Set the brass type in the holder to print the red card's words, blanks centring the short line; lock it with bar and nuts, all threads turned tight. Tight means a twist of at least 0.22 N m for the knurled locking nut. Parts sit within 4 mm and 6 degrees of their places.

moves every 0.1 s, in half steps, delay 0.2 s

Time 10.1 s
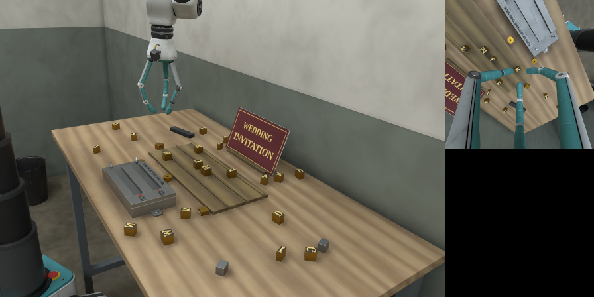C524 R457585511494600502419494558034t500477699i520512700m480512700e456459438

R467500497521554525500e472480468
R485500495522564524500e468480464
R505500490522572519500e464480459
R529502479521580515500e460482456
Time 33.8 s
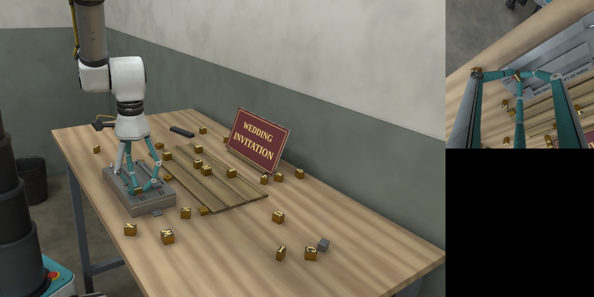C524 R449620456501600502548497587017t500481699i507504696m485509699e439467412

hold
R498502501t500504499m503495498
Rt500499500m500500501
Ri501501500m499500500
R498500501t500498500i502501500m499500500
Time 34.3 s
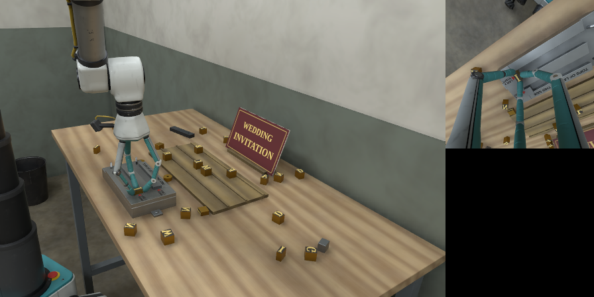C524 R449620456502600503548497587017t500482699i507504696m485510700e439467412

R498498501t500497500i503502500m498501500
R498496501t500496500i503502500m497501500
R498490501t500496500
R500482500
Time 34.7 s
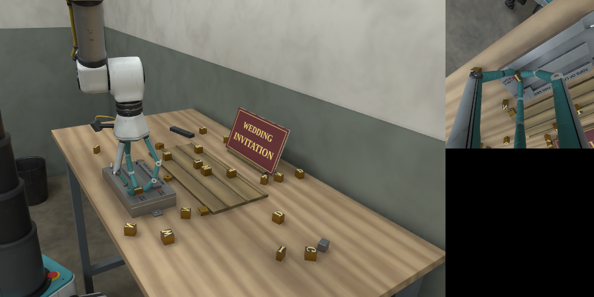C524 R449620456502600503548497587022t500479699i509505696m483511700e439467411

R505470490t500501501i506503502
R514464474500504500500t500500501i508504503m499500500
R529466453499520503500i508504503
R544472434499542503500
